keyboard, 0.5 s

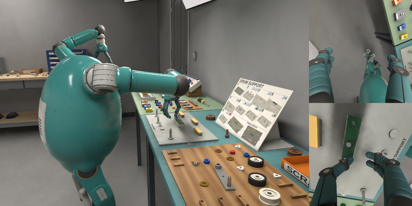R 91 410 1361, 1 100 -4, -88 -1 -47, 30, tips 0 -26 146, 12 21 147, -12 21 146. L -377 138 1753, -1 100 2, 94 1 -34, 126, tips 0 75 145, 12 -74 147, -12 -74 147. Base. Camera 469, -1 24 97, 100 2 0

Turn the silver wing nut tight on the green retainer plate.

R> d20 w24 x6 thumb 0 2 0
